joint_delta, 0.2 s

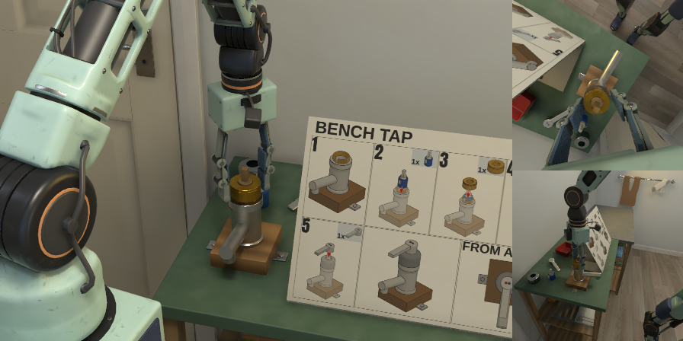R joints 8 43 10 98 -10 40 -43, 549 4 148, 0 1 -100, -78 63 1, 60. Torso joints 442. Base. Camera -501 -497 918, 77 35 -54, 40 -91 -2

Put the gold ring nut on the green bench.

R454496437500569496708500 B500500500
